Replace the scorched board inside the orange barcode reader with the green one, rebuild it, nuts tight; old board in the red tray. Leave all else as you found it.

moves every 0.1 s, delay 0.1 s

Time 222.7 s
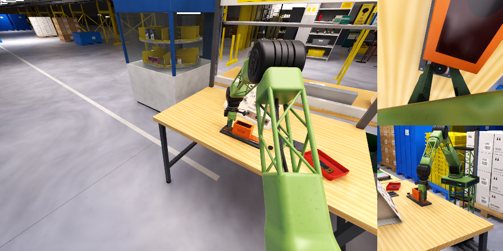C535 R570660465500600500497500400035e565529372

R500500500500460500500
R500500500500460500500
R500499500500461500500
R500500500500461500500
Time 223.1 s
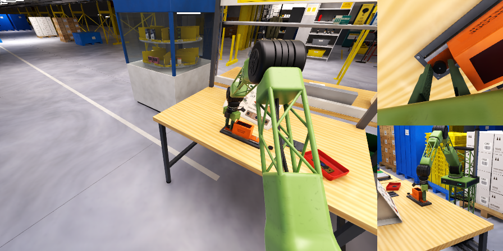C535 R570659465500600500555500416035e565529372

R500500500500461500500
R500500500500461500500
R500500500500460500500
R500500500500460500500
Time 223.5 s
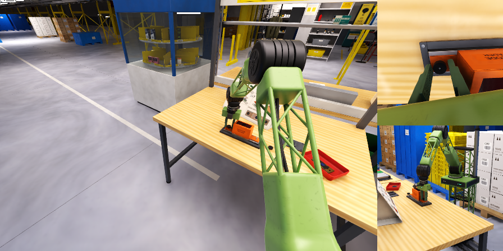C535 R570659465500600500593500462035e565529372

R500500500500461500500
R500500500500461500500
R500500500500460500500
R500500500500460500500
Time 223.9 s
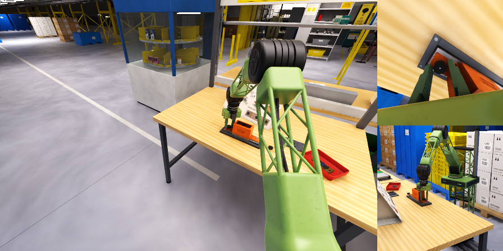C535 R570659465500600500598500522035e565529372

R500500500500461500500
R500500500500461500500
R500500500500461500500
R500500500500461500500
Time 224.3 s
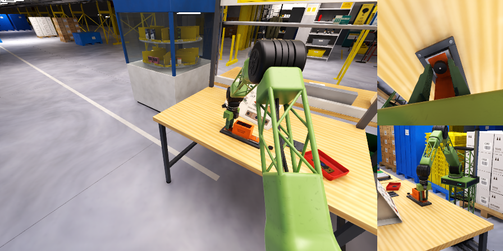C535 R570659465500600500568500573035e565529372

R500500500500460500500
R500500500500460500500
R500500500500461500500
R500500500500461500500
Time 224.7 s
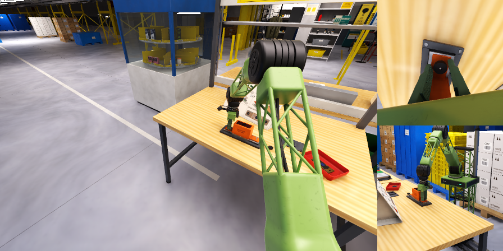C535 R570659465500600500514500599035e565529372

R500500500500461500500
R500500500500461500500
R500500500500460500500
R500500500500460500500
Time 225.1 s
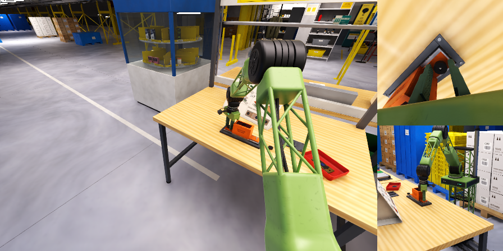C535 R570659465500600500456500590035e565529372

R500500500500461500500
R500500500500467500465
R500500500500483500500
hold
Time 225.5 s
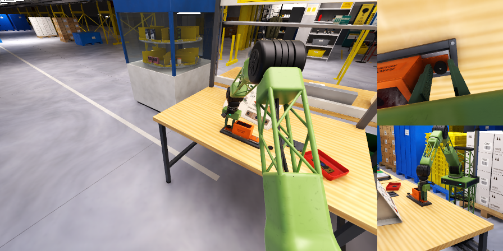C535 R570659465500600500417500555032e565529372

R500500500500500500500
hold
hold
R500500500500506500500
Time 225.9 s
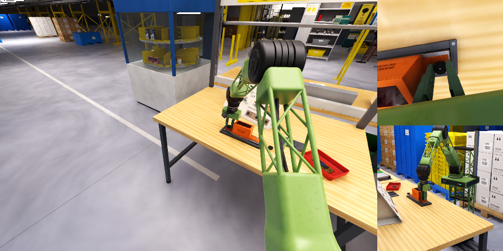C535 R570659465500600500416500555025e565529372

R500500500500521500500
R500500500500534500500
R500500500500539500500
R500500500500540500500
